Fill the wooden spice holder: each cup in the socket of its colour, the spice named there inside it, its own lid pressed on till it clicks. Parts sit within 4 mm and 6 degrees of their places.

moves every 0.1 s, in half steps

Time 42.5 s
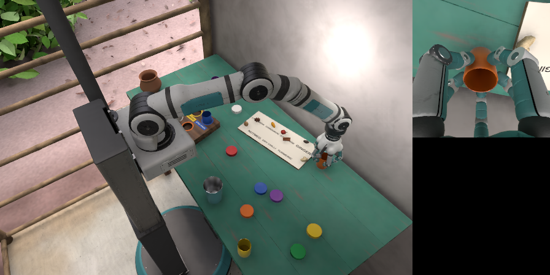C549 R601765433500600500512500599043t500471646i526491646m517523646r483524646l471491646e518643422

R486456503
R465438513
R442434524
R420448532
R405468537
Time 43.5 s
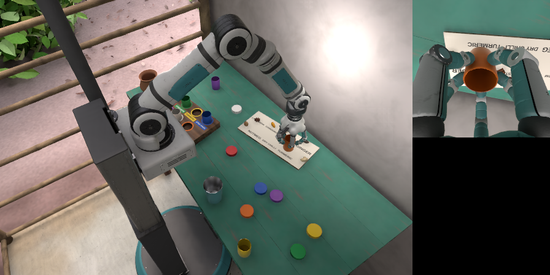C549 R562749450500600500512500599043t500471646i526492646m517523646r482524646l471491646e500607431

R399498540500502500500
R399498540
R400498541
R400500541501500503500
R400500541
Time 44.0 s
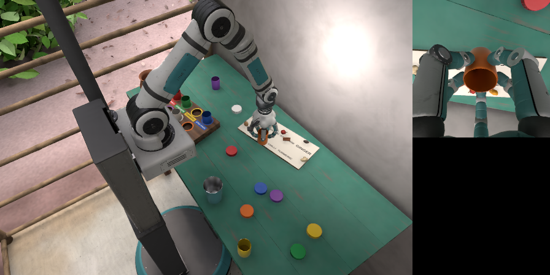C549 R534749461500600500513500599043t500471646i526492646m517523646r482524646l471491646e488597439

R400498541
R399498540502502501500
R399498540
R399498540
R401498539
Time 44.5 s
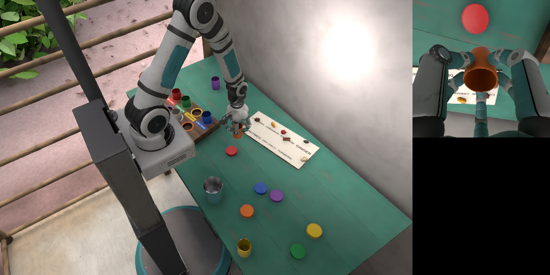C549 R506749473500600500514500599043t500471646i526492646m517523646r482524646l471491646e476592448

R401498539
R399498540
R400498541
R401498539
R401500539500502500500
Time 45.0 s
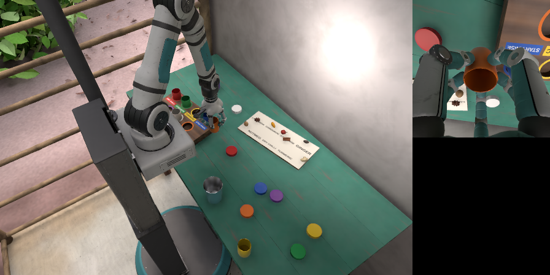C549 R481749483500600500514500599043t500471646i526492646m517523646r482524646l471491646e461589457

R400500541
R400498541
R405498537
R415498533
R435498527
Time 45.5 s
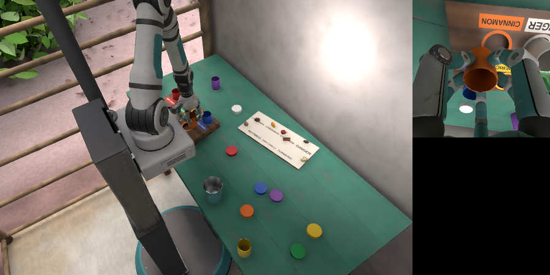C549 R454749494501600499515500599043t500471646i526492646m517523646r482524646l471491646e444589464

R458498518
R481498507
R494498501
hold
hold
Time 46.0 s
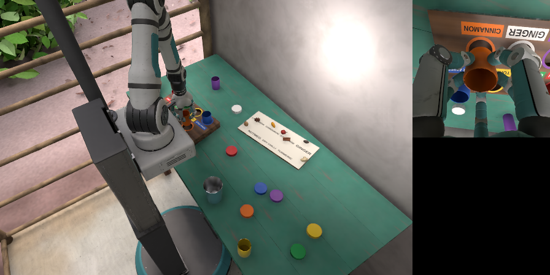C549 R446749498501600500515500599043t500471646i526492646m517523646r482524646l471491646e441589465

R499500497502500501500
hold
R500504496
R499514494
R498524496
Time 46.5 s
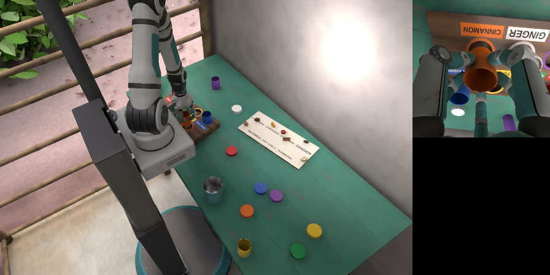C549 R446750498500600500515500599043t500471646i526492646m517523646r482524646l471491646e441591466

R497530498
R498530499
R499526497
R499518497t500504499i493503497m495494497r505494497l509503497
R499516497t500501500i501500500m501501501r501500500l501500500
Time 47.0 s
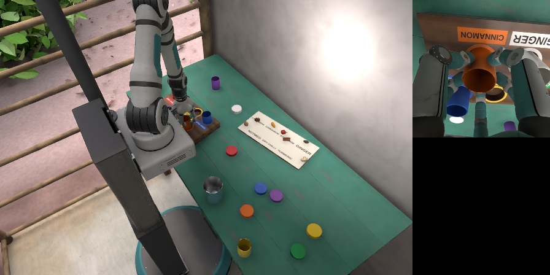C549 R446757497500600500515500599042t500470646i526492646m516523645r481524646l471490647e442596472

R500516500t500500499r501501500l500501500
Rt500500499i502500501m502502501r501502500l501501499
Ri502500501m502502501r501502500l501501499
Rt500499500i501500500r500501500l500500499
Rt500495500i505499500m503504500r497504500l496499500
